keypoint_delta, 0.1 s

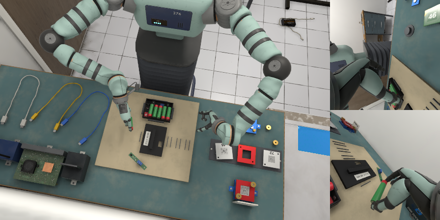R -134 1118 375, 11 97 -20, 13 -21 -97, 39, tips 13 4 105, 13 73 106, 5 37 53. L 176 1101 380, -67 74 6, -17 -7 -98, 50, tips 12 3 105, 12 -82 105, 6 -37 62. Base. Camera 1200, 2 93 37, 100 -2 0

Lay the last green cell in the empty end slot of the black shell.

R498504515537491491527499519t501518499i501483499m500500501 L500500500499500495500501504t500500500i500500500m500500500 B500500500
